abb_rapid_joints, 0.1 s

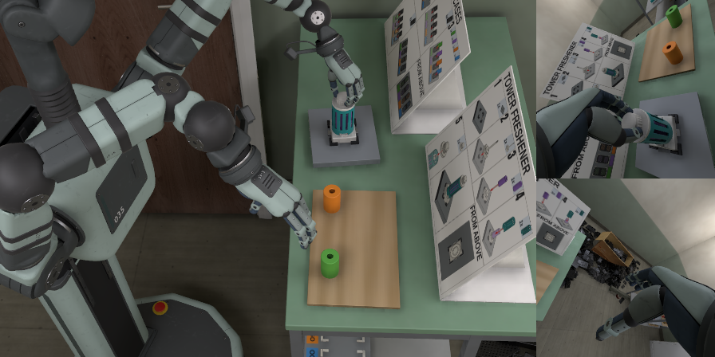R joints 162 7 58 90 69 -34 -6, 473 -58 1288, 0 0 -100, 99 -15 0, 81, tips 13 -10 103, 18 89 104, 3 90 105, -11 90 102. L joints 150 35 -54 99 -49 -24 -61, 400 496 1006, 0 0 -100, -90 43 0, 24, tips 13 -20 104, 17 -56 105, 3 -57 106, -11 -50 102. Torso joints 764. Base. Camera 733 -627 2165, -28 57 -78, 93 36 -7
T_ROB_R: MoveAbsJ [162.3,7.3,57.7,89.8,69.1,-34.0,-5.7], vmax, fine, tool0;
T_ROB_R: g_MoveTo 80.6;
T_ROB_R: Set_thumb [12.5,-10.4,103.3];
T_ROB_R: Set_index [17.8,89.0,104.3];
T_ROB_R: Set_middle [3.3,89.6,105.3];
T_ROB_R: Set_ring [-10.5,89.9,102.2];
T_ROB_L: MoveAbsJ [150.4,34.8,-54.3,99.2,-48.6,-23.7,-60.9], vmax, fine, tool0;
T_ROB_L: g_MoveTo 24.1;
T_ROB_L: Set_thumb [12.7,-19.7,104.5];
T_ROB_L: Set_index [17.3,-56.0,105.1];
T_ROB_L: Set_middle [2.9,-56.9,105.9];
T_ROB_L: Set_ring [-10.8,-50.1,102.1];
Set_torso [764.4];
Set_base [0.0,0.0,0.0];

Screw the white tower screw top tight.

T_ROB_R: MoveAbsJ [162.3,7.3,57.7,89.9,69.1,-34.1,-5.7], vmax, fine, tool0;
T_ROB_L: MoveAbsJ [148.6,37.7,-53.1,93.3,-52.5,-31.3,-65.3], vmax, fine, tool0;
T_ROB_L: g_MoveTo 9.4;
T_ROB_L: Set_thumb [10.7,-25.7,102.5];
T_ROB_L: Set_index [17.3,-52.0,104.1];
T_ROB_L: Set_middle [3.6,-51.6,104.5];
T_ROB_L: Set_ring [-10.8,-50.0,102.1];
Set_base [0.2,0.0,0.0];
